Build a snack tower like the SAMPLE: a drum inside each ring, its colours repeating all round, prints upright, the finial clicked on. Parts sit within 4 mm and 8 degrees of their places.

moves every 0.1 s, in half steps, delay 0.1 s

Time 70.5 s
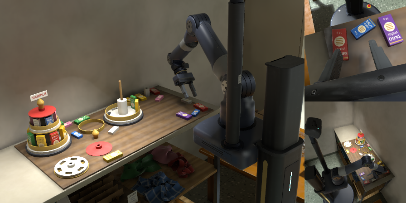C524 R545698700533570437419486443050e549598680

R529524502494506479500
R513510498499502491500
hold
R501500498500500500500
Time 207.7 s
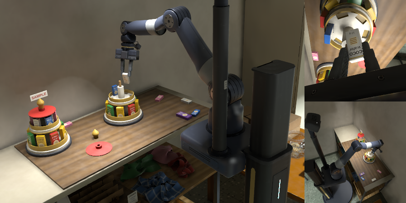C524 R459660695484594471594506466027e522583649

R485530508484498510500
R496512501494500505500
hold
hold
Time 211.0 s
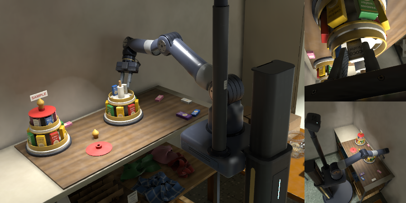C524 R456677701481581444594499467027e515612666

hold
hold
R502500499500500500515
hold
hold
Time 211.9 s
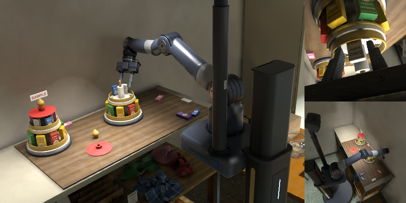C524 R456677701481581444594499467042e516612666

R502482499
R504470499502500501500
R508454502505500497500
R521454513515502492500
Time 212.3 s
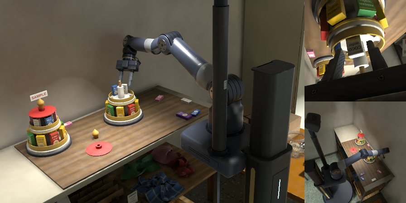C524 R456674701481581444594499467042e516610666

R543470530529502486500
R564492545544502480500
R580518558554502475500
R586540562561504473500
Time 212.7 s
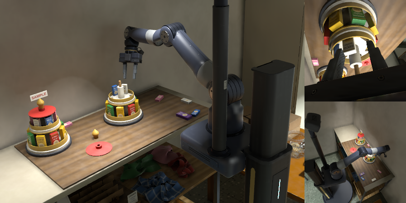C524 R465668708490592463594497465042e519598661

R589554565565504472500
R584562561565504472500
R582570561567504472500
R572570551564504476500
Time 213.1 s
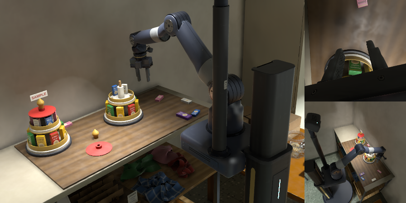C524 R483679721510599508592494460042e524586654

R560574542559502478500
R543572530552502480500
R531570522545502484500
R519558512537500488500
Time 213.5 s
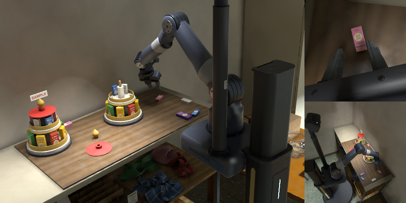C524 R497695731526584548590497457042e520588653

R509538505525500493500
R504522501514500496500
hold
hold
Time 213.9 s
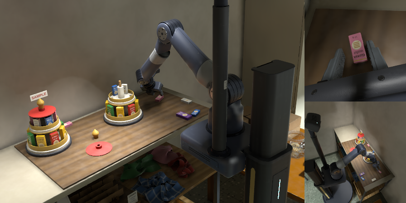C524 R499704733531571563590500456042e515595656

hold
R503506497
R503514497
R503522497
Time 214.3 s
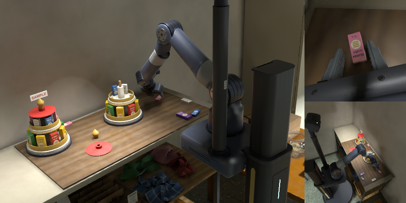C524 R499705733531571564590500457042e515596656

R502524499
R502520499
R502512499
R502506499
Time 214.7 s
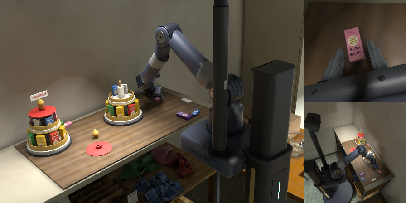C524 R499710733531571564590500457042e514599657

hold
hold
hold
R502498499500500500481
hold
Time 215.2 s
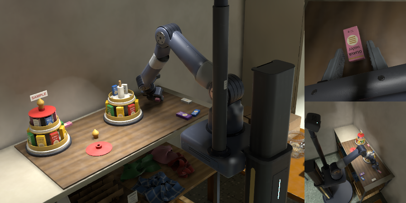C524 R499711733531571564590500457042e513600658

hold
hold
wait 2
R501492498500502500495
R501480498499502502500
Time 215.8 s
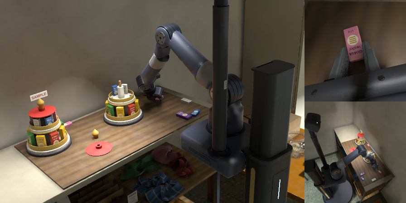C524 R499711733531571564590500457027e513600658

R499458496494508506500
R495434490485518514500
R486418479476526524500
R472410462467536534500
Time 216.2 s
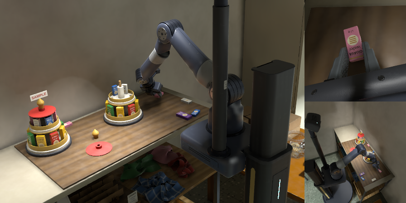C524 R498702732531575558587502450027e516594655

R456412447460540542500
R445418435458540550500
R439422427458538554500
R435426419459536559500
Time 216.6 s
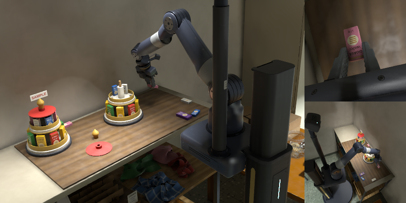C524 R489683721517595527567509426027e524582649

R432436416462534564500
R428444413465534567500
R432458416470530564500
R438476422475528561500
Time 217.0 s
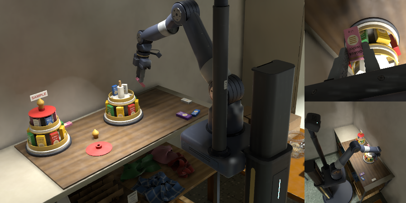C524 R476671706481598503543511411027e532572642

R453492442482524551500
R473504465490516533500
R488508484495508517500
hold
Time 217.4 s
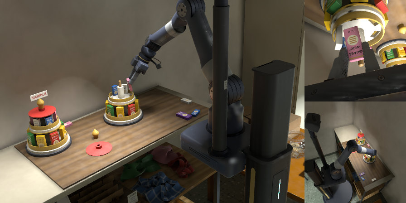C524 R463667691442581496520509402027e536568638

hold
hold
R503514497499500498500
R506526495
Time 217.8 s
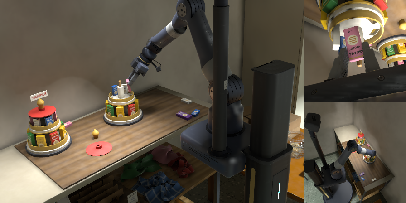C524 R462667690439579496519509402027e536568638

R507528498
R508522500501500498500
R506518500
R502514499
